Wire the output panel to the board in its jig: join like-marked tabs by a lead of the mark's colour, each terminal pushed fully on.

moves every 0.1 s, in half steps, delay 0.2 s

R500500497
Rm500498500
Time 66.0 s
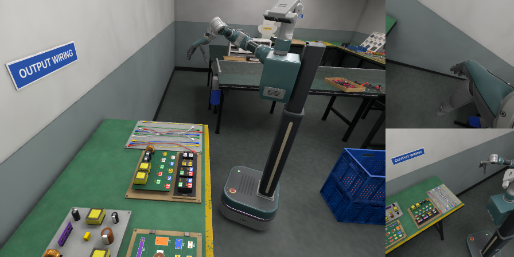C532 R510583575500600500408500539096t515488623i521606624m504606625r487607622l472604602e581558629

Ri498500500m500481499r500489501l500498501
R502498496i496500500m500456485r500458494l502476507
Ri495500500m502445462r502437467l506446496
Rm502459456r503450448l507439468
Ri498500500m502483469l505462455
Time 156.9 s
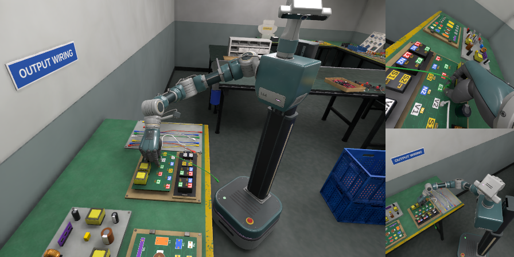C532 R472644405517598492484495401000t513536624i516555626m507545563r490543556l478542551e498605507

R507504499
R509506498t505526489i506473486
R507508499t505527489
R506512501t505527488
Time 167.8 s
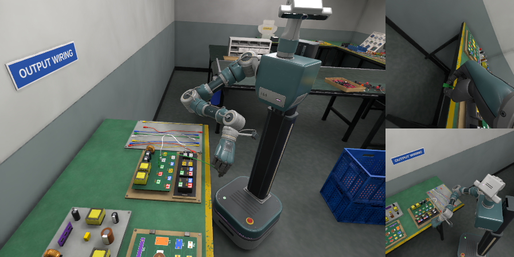C532 R535647399472596496488492401000t515537624i516557625m506544567r490540559l479540554e505614491

R428448447501502504500m500501498r499501499l500501499
R412472455499502506500
R399498467
R396510474498500504500m500500499r500502499l500501499e485482517
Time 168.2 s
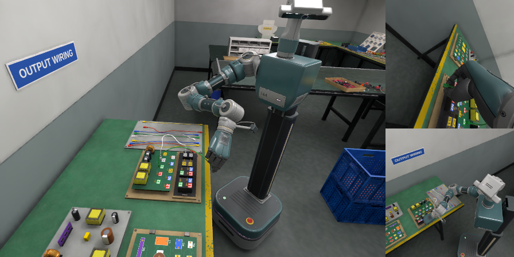C532 R522633387469595497488493401000t515537624i516557625m506545564r490541557l478541552e502606485

R404516483e486484518
R415512492500500503500
R438510498
R459506499
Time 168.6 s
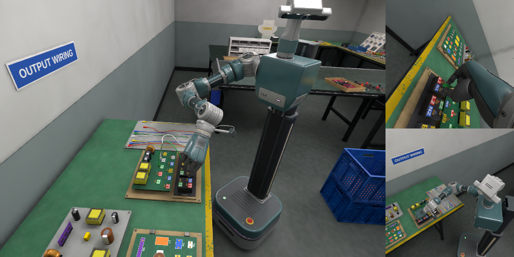C532 R500635382467594497488492401000t515537624i516557625m506545563r490543556l478542551e499602488

R480502500
R496498501498500501500
hold
hold
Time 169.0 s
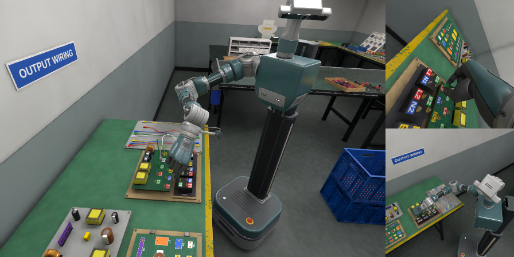C532 R492636382467594497488492401000t515537624i516557625m506545563r490543556l478542551e498602489

R504500499
hold
hold
R506500501
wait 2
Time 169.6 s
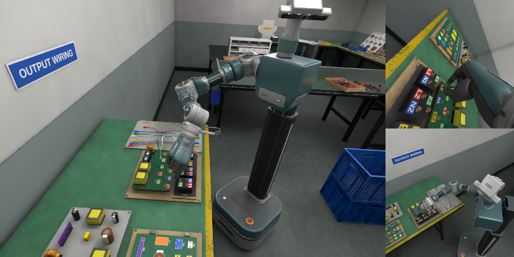C532 R492636382466594496488492401000t515537624i516557625m506545563r490543556l478542551e499602489

hold
R510510500
R516520501
R514518499
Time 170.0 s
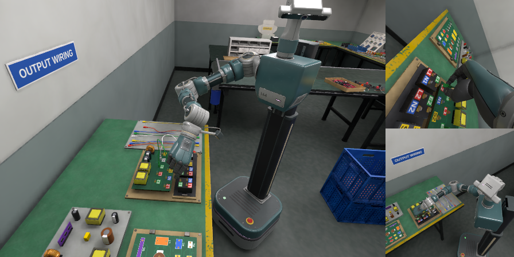C532 R492637383466594496488492401000t515537624i516557625m506545563r490543556l478542551e499602489

R507506499499500498500
R506500501499500488500
R503498500500500477500
R503498500498500471500
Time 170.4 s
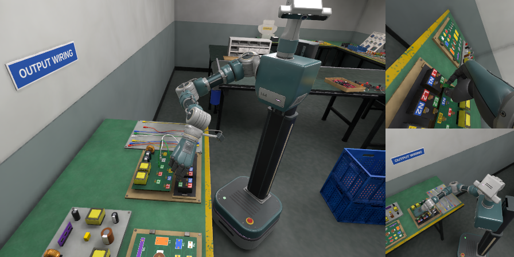C532 R494640383469595496488492401000t514537624i516557625m506545563r490543556l478542551e499604490

R503498500497500470500
R503498500497500470500
R504500499498500471500
R506500501498500471500
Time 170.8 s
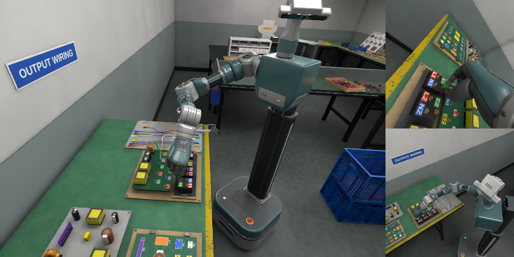C532 R495639383491599494486493401000t514537624i516557625m506545563r490543556l478542551e499604491

R506500501498500471500
R506502501498500481500
R506504501
hold
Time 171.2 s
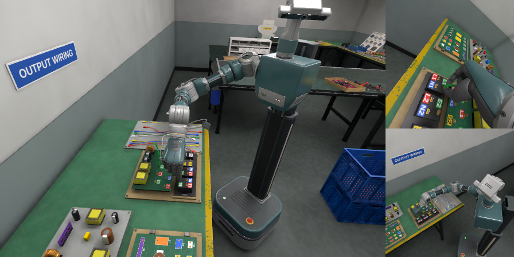C532 R495639383509599492484494401000t513537624i516557625m506545563r490543556l478542551e499605491

hold
R510504500
R513504500
hold
